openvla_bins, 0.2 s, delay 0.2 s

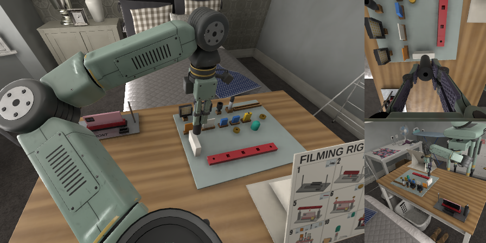R 52 -19 488, 1 70 72, 21 70 -68, 27. Base. Head -12 46. Camera 531, 0 -70 -72

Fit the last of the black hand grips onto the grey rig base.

96 110 134 127 128 127 39 128 128 128 128 128
